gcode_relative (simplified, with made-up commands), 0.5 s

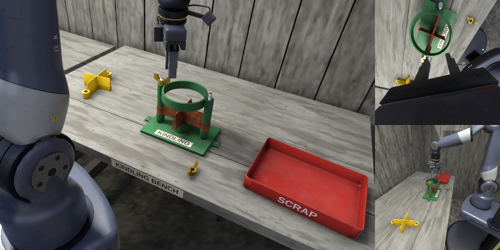R 442 123 998, 1 0 -100, -49 -87 0, 42. Base. Camera 21 -398 1322, 56 58 -60, 76 -64 8

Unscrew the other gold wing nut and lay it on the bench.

G91 G1 X12.3 Y48.8 Z-14.7 A-0.2 B0.4 C-13.1 S41.7
